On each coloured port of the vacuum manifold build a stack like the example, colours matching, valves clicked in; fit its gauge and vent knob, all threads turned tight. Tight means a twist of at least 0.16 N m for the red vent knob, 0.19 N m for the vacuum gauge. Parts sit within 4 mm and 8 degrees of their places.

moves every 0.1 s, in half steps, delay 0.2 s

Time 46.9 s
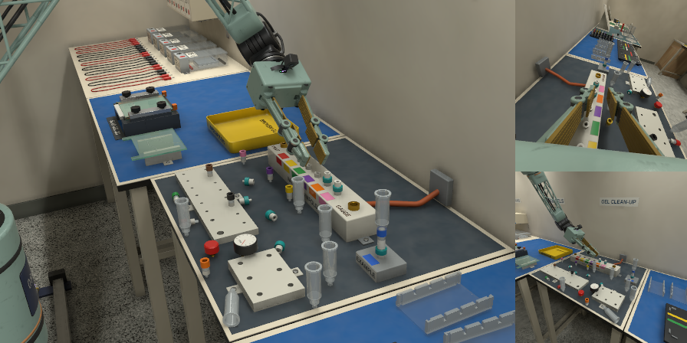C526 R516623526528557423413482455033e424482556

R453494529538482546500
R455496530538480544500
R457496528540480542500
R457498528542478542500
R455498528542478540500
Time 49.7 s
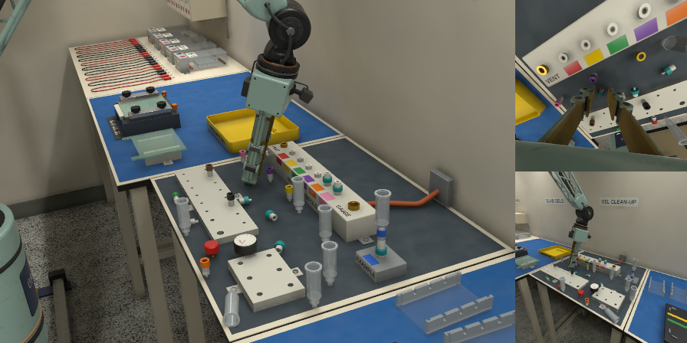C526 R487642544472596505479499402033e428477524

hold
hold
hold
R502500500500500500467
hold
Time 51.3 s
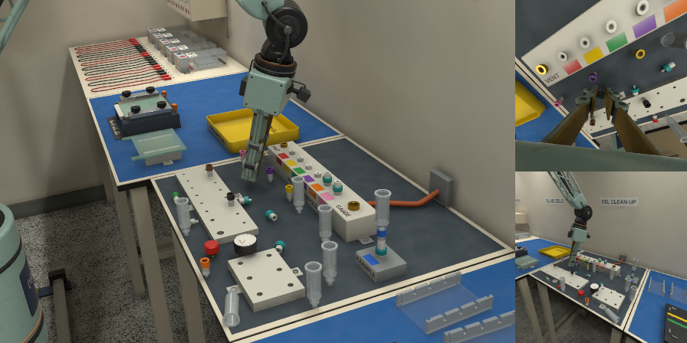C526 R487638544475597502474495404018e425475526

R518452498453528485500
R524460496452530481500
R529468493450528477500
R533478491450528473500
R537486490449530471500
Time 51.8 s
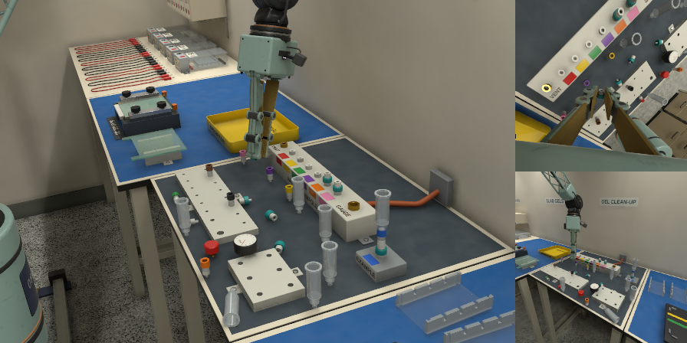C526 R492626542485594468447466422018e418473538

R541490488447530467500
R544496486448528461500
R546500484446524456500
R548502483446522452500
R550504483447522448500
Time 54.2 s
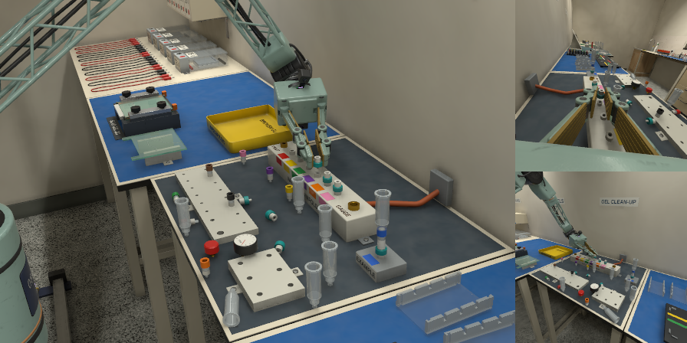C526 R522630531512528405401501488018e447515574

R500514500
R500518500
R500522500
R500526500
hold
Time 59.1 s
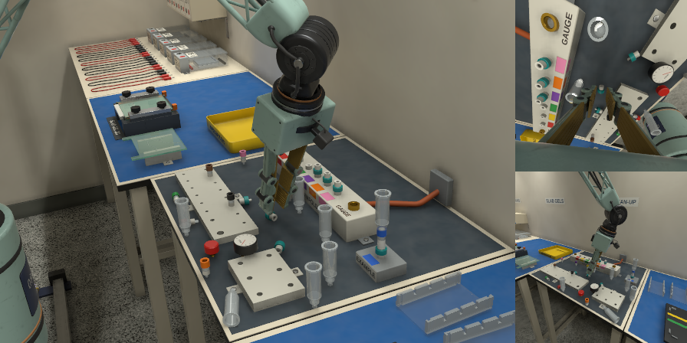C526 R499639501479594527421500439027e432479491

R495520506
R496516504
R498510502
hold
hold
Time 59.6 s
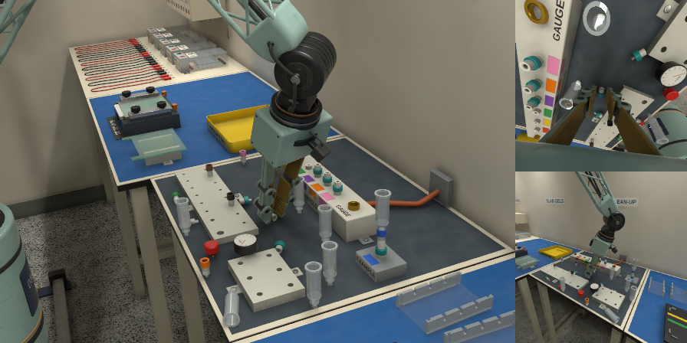C526 R498645503479594528421500439027e434481491

R500498500500500500474
hold
R500500500
hold
hold
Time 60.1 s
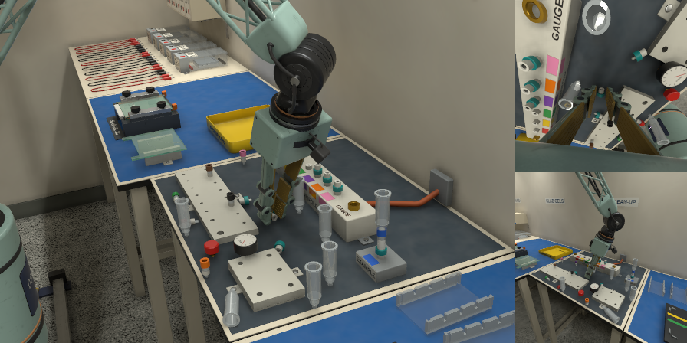C526 R498645503479594528421500439021e434481491

hold
hold
hold
R502484498
R502462496
R502436496496500498500
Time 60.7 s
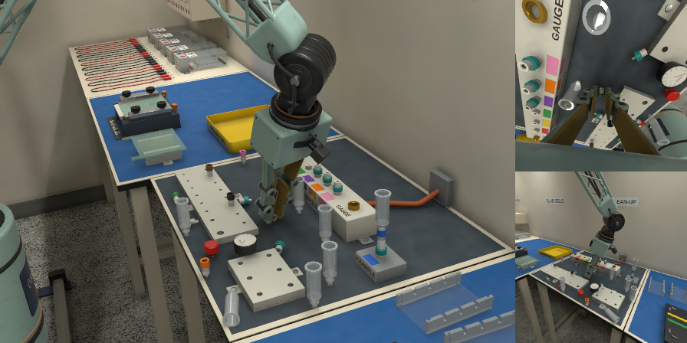C526 R498645503479594528421500439018e434481491

R502418498490502495500
R500398502486502495500
R500384504482502494500
R500378504479502494500
R498380504475502491500
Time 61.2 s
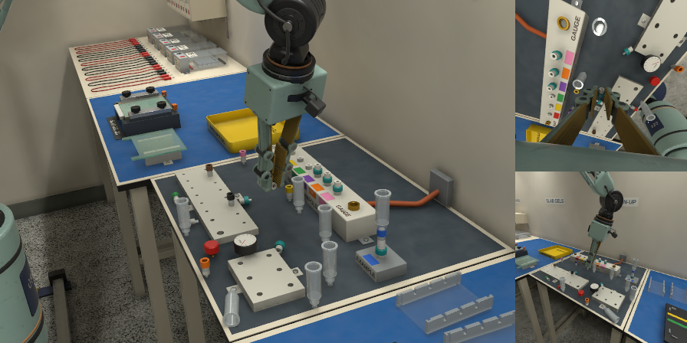C526 R498623502484596521420499440018e421471495

R497382506473504491500
R497380508473504489500
R499380508471504489500
R497380508469504487500
R499382510467504487500
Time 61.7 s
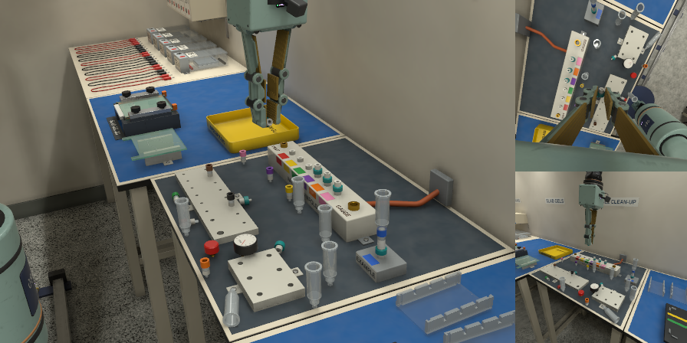C526 R498590503494600498417494444018e397457505

R501384514465504484500
R515398534465506484500
R527420553465506484500
R545458575465504484500
R553490592467504485500
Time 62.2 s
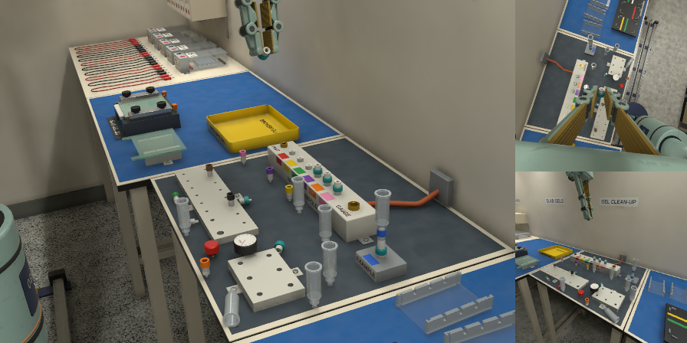C526 R500557511509594466413491452018e380451517

R560508601468504483500
R560514603468502481500
R550540587470502479500
R534578562470502481500
R518608536472500481500
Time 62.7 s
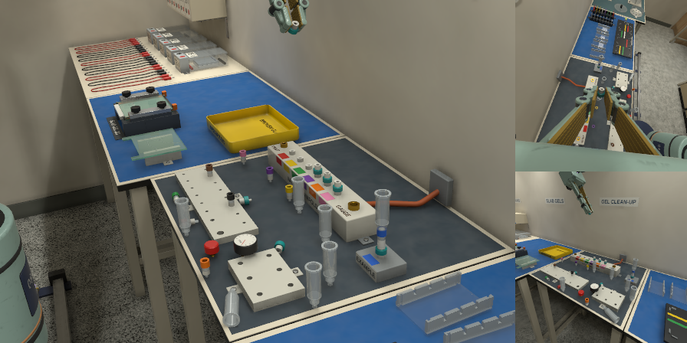C526 R514558535520577439409491459018e395460538

R506622519474500481500
R499624508476500483500
R499624506477500486500
R498622504479500486500
R498622504479500488500
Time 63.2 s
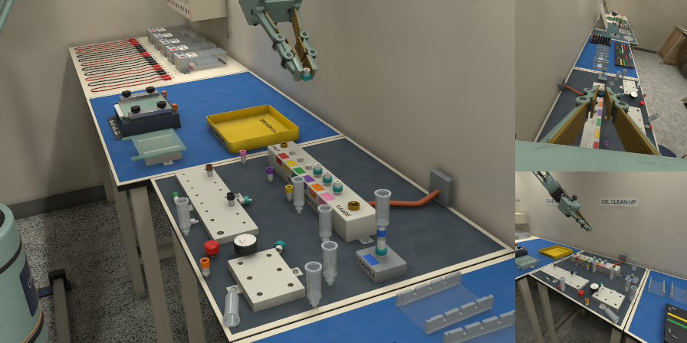C526 R517586540530556423408495461018e407470553

R498616504483502490500
R500608502485502490500
R500592500491500493500
R500578502494498495500
R498554500498500498500
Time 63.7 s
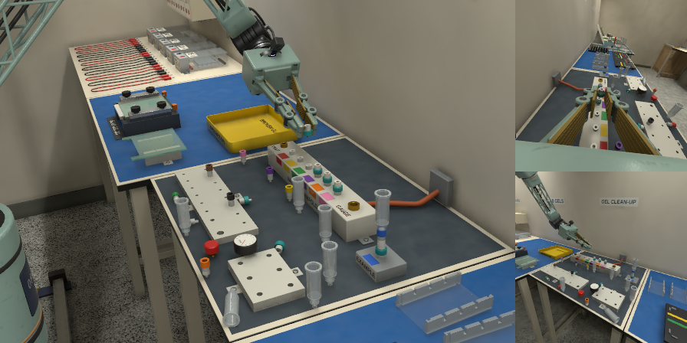C526 R517618541534537414407499463018e426491572

R500536500500500500500
R498520500
R500510500
hold
hold
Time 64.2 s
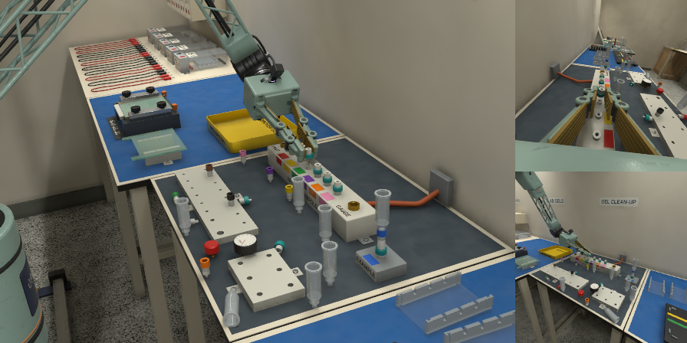C526 R517629541535534413407500463018e433502578

hold
hold
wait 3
R500506500
R500512500
R500514500
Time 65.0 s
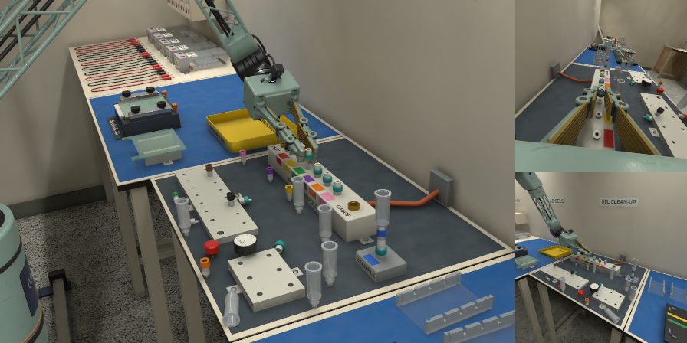C526 R517630541535535413407500463018e433502578

R498512500
R498514500
R500516500500500500500
R500522500
R500526500
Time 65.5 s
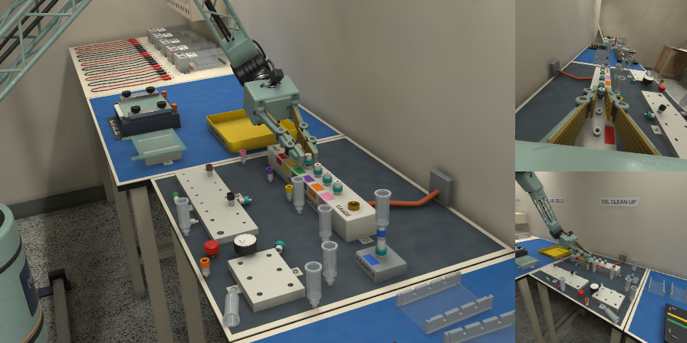C526 R516632541535534413407500463018e434504579

R500524500
R500516500
R500506498
R500496498
R500494500
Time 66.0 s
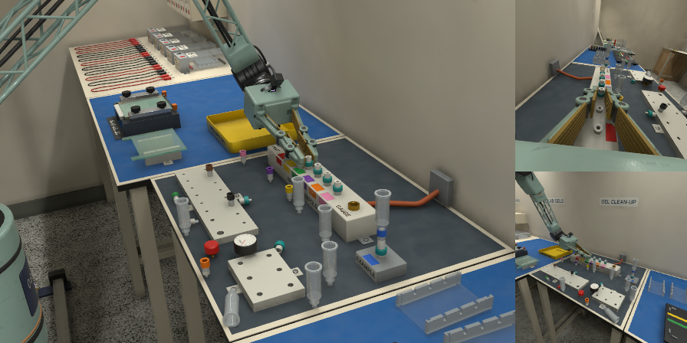C526 R517634541535532412407500463018e436507580

R500494500
hold
hold
R500496500498500498511
hold
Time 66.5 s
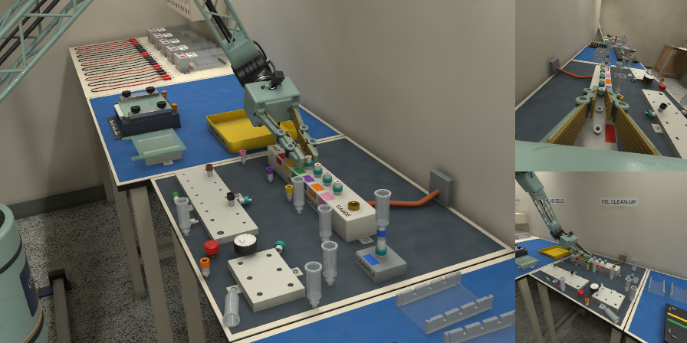C526 R517634541535535413407500463018e435504579

R500480500
R498464500502500500500
R497438492510502501500
R496424478520506500500
R484442438532512501500
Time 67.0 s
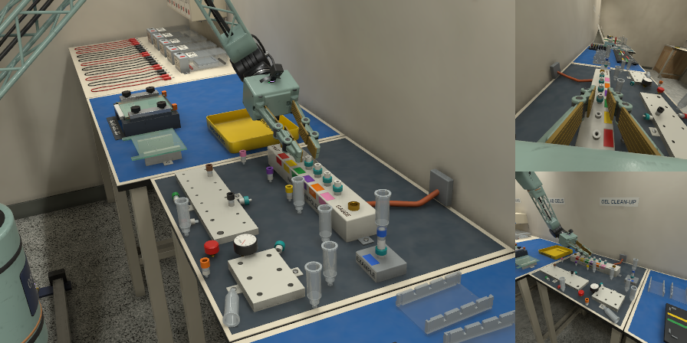C526 R516628541535536413407501463030e433501577

R474470399540514500500
R472488383544516500500
R471492391544518502500
R474494401544520506500
R477494407540520506500
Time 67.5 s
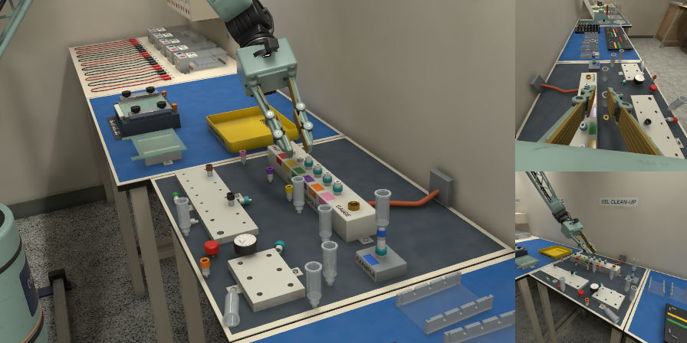C526 R510617516524565428403512478030e417474545

R479494409538520506500
R479496411535520508500
R479496411533520507500
R482508418531522507500
R487542432529522509500
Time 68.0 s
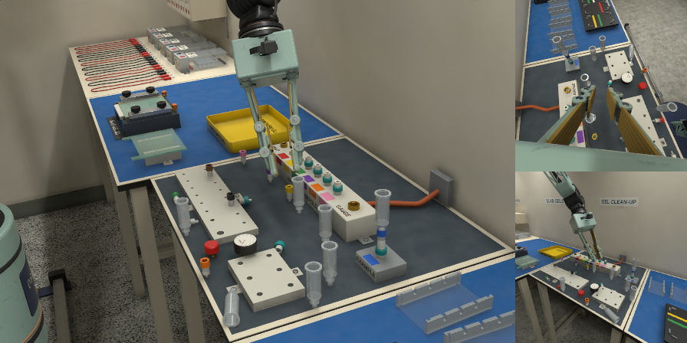C526 R504616494510586450401511498030e410465523

R493574451527520511500
R497582474521516508500
R499570490514512505500
R500550498508506503500
R500532496
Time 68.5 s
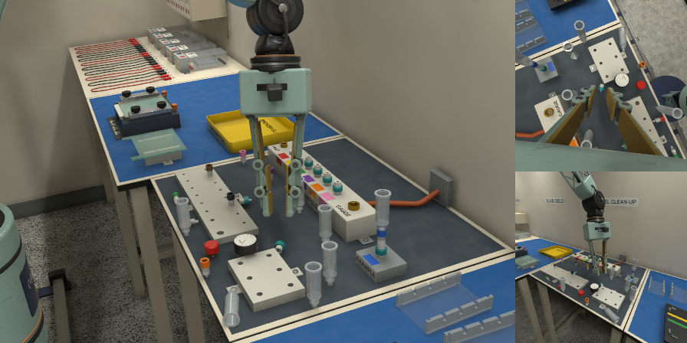C526 R501632480495596473402501519030e419470504

R498514498
R498506500
hold
R500500500
hold
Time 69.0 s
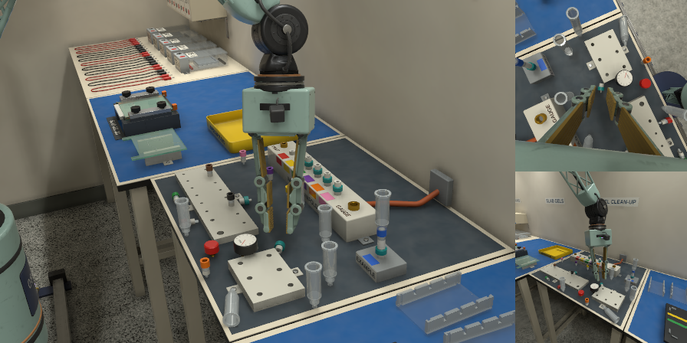C526 R501637479495597475402500520030e422472503

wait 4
R500512498
R499522494500502500500
R499530492
R499528492
R499524494
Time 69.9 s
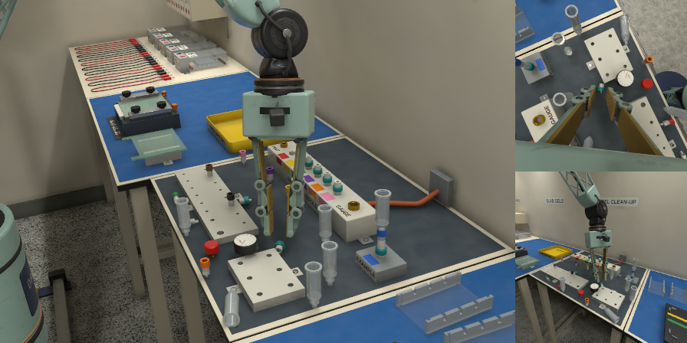C526 R501640478495597475402500521030e425473503

R498518496
hold
R500504498
hold
R500500500500500500487
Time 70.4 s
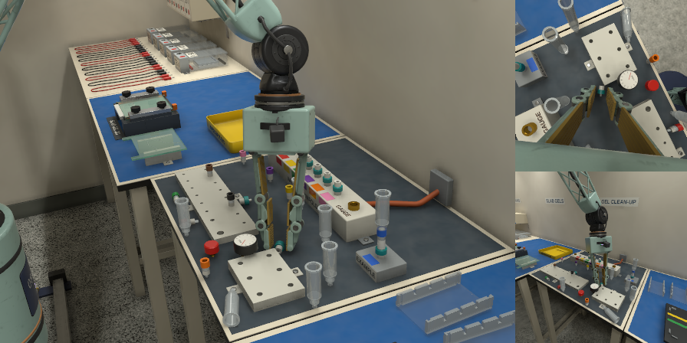C526 R501645477495597475402500521030e427475502

hold
hold
hold
hold
hold
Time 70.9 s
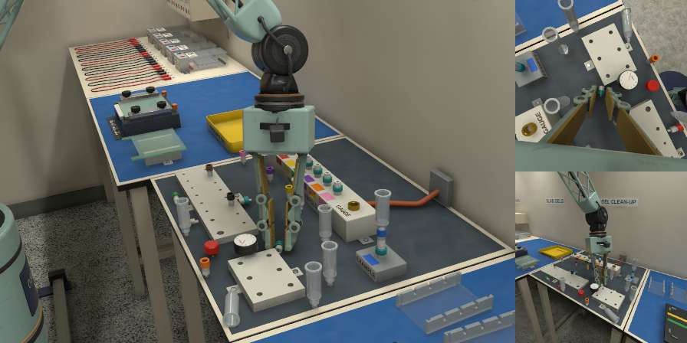C526 R501645477495597475402500521019e427475502

R500500500500500500496
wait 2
R508500503
R516500506
R517502508
R514502505
R510500503
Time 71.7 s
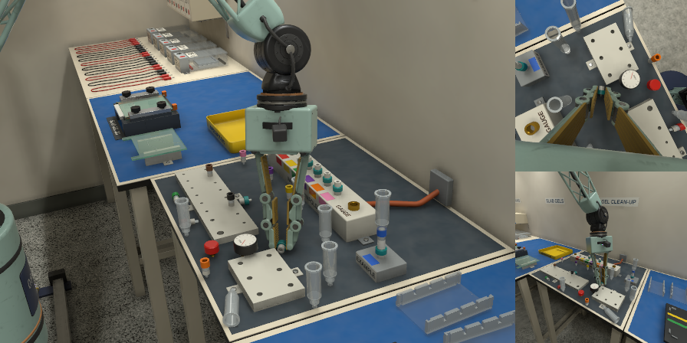C526 R503645478495597475402500521019e428476502

R504500500502498498500
hold
hold
R500500502500500500511
hold
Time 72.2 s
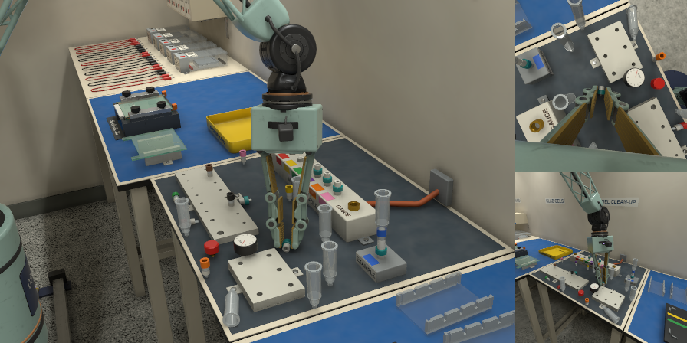C526 R505645478495597475402500520019e429476502

hold
hold
R500498500
R500486498
R498474498502500500500
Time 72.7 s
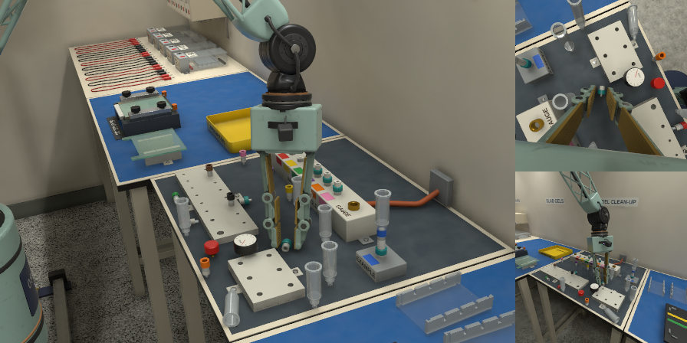C526 R504645479495597475402500520030e429476503

R497474494512500497503
R497482490527500495503
R497486486537502494503
R497486486541500494500
R500488484541500492500
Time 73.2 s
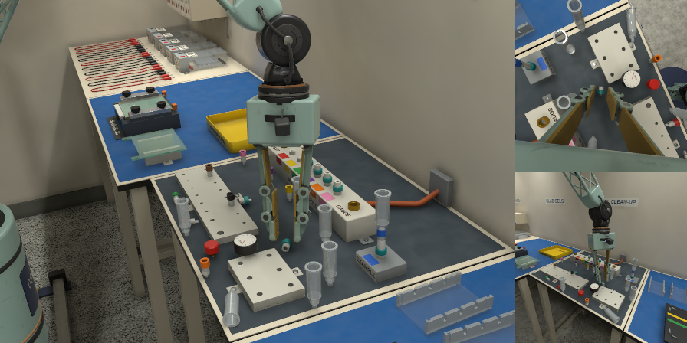C526 R504640477497599484402500520033e424473498

R500490484539500492500
R499490486535500493500
R499492488531500495500
R499500492520500496500
R499510494
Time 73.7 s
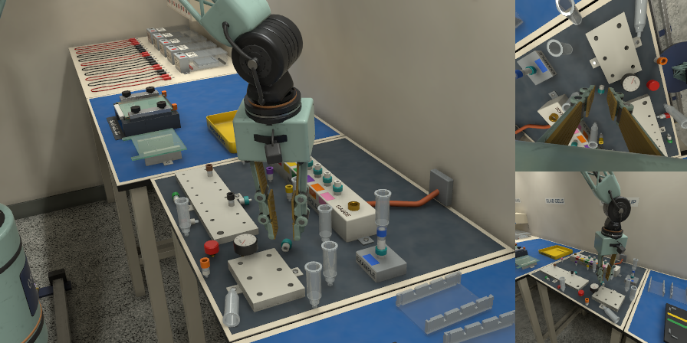C526 R503637474503598518402500520033e419471481

R500508500
R500504500
hold
hold
hold
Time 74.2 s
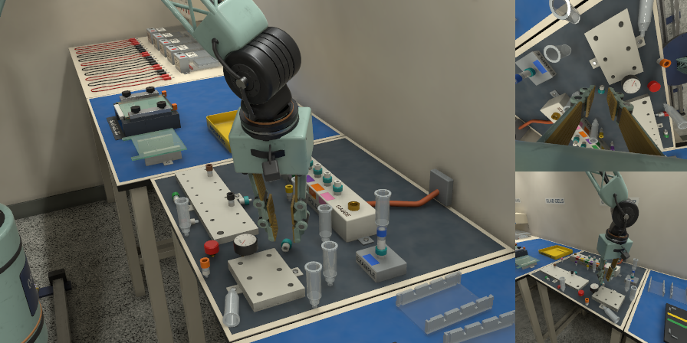C526 R503638473505596527402500520033e419473476

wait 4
R500510502502500498500
R499522506
R501528508
R501526508
R501522506
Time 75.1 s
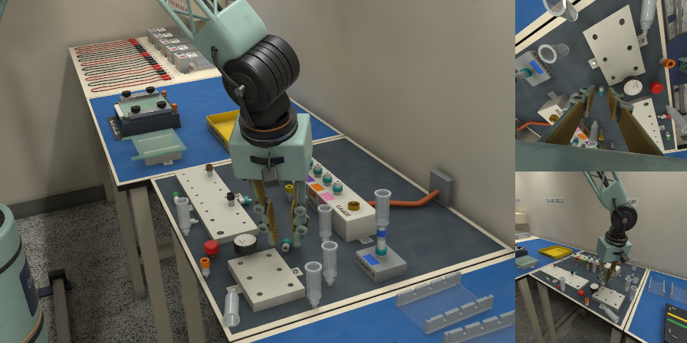C526 R503642474506596528402500520033e421474476

R502518504
R500510504
hold
R500500500500500500490
R500500500500500500467
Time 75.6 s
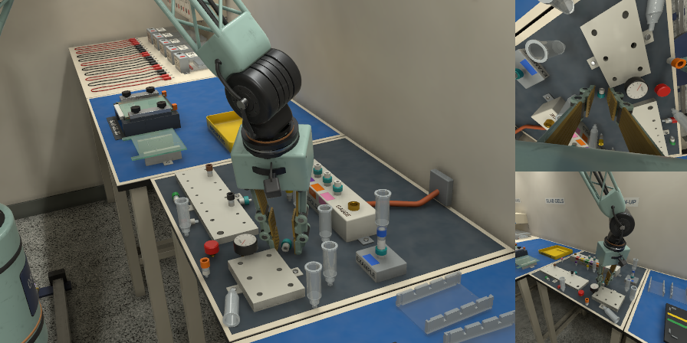C526 R504645475506596527402500520033e424476476

hold
hold
hold
hold
hold
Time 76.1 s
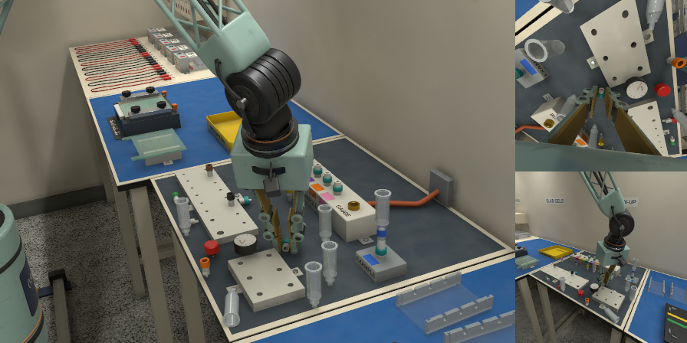C526 R504645475506596527402500520018e424476476

hold
R500482504
R501462512496498498500
R503444534482494494500
R505438553469492491500
R504438561461490488500
R506448559461488488500
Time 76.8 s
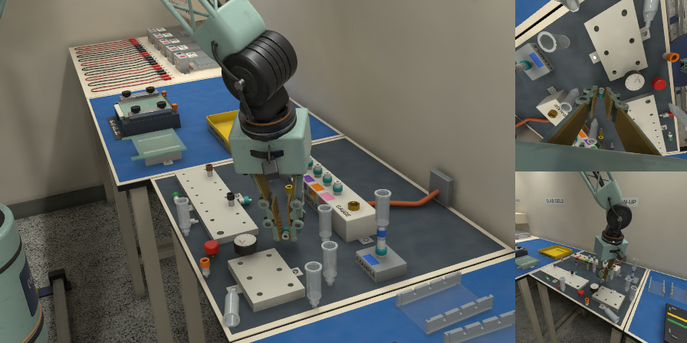C526 R504637480508598520402505517018e415468486

R506458557463488490500
R505466553465490492500
R505470551465490492500
R505478551465490492500
R505482553463490492500
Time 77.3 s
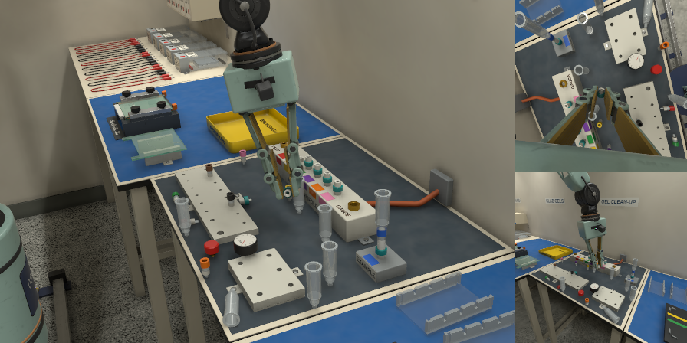C526 R505625494517598490402517504018e405461505

R507484555462490494500
R506490557460490496500
R506496559458490496500
R508498559458490494500
R508500563456490496500
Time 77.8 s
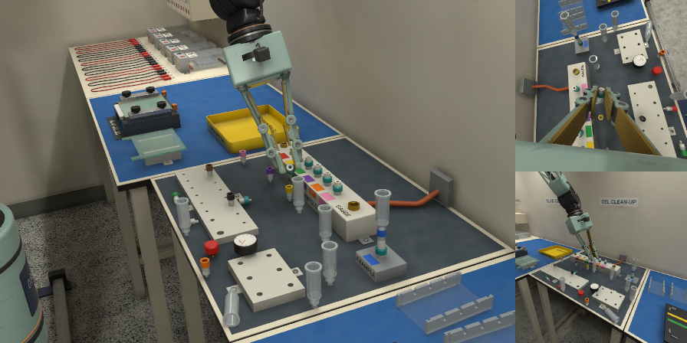C526 R507620510525586456403521486018e406463529

R507508569452492497500
R509512573448492497500
R511514575448492497500
R508518577450494499500
R510522577452496499500
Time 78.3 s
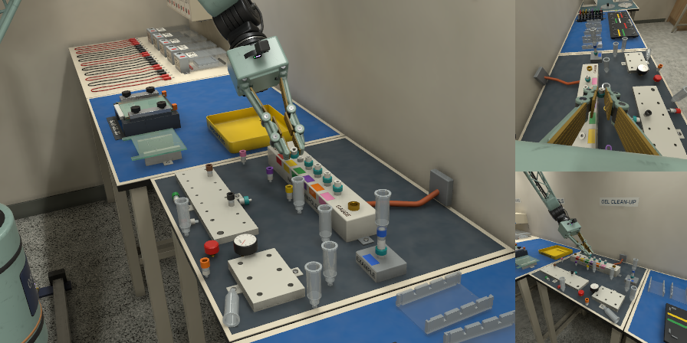C526 R509620529533560427406514469018e419479558

R509526573458498500500
R507528567464498500500
R505528547476498500500
R502530522
R500522504
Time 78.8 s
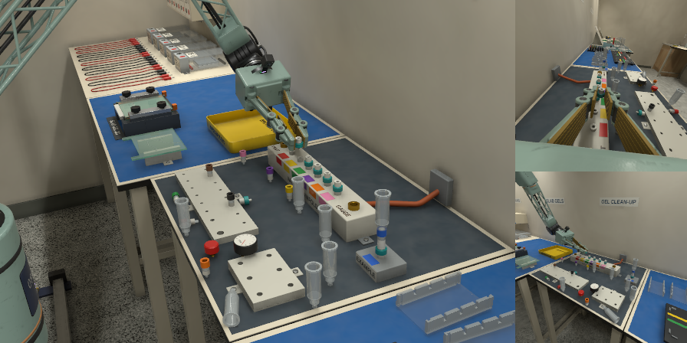C526 R512626550535530411407501463018e430505585

R500512500
R498504498500500502500
R498502498500500502500
hold
hold
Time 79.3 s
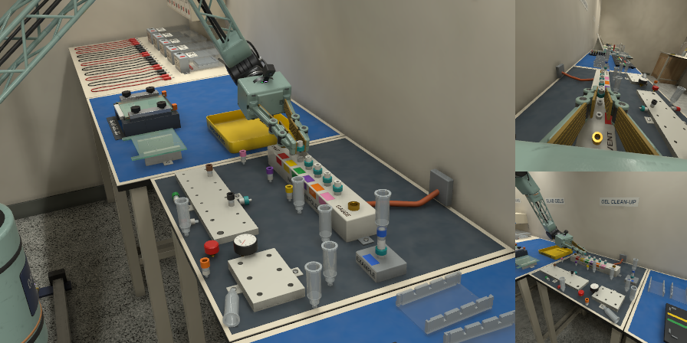C526 R513629551536527411407500463018e431507587

hold
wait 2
R500506500
R500514500
R500514500500500502500
R500512500
